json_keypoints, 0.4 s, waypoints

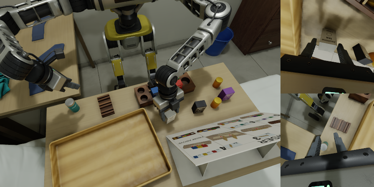R 405 -284 978, -29 32 -91, 75 67 0, 37. L 558 72 840, 25 8 -96, -32 95 0, 60. Base. Camera 805 -78 1471, -51 7 -86, 21 98 -5
{"right": {"points": [439.3, -322.2, 1086.3, 383.8, -303.5, 977.8, 426.5, -265.3, 977.6]}, "left": {"points": [528.0, 61.6, 955.7, 544.9, 109.7, 839.9, 570.7, 33.5, 839.9]}, "base": [0.0, 0.0, 0.000]}

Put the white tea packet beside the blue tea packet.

{"right": {"points": [437.9, -321.9, 1087.0, 383.3, -303.0, 978.0, 426.4, -265.3, 978.0]}, "left": {"points": [528.0, 61.8, 955.9, 549.4, 96.5, 840.1, 566.1, 47.2, 840.1]}, "base": [-0.5, 0.0, 0.000]}
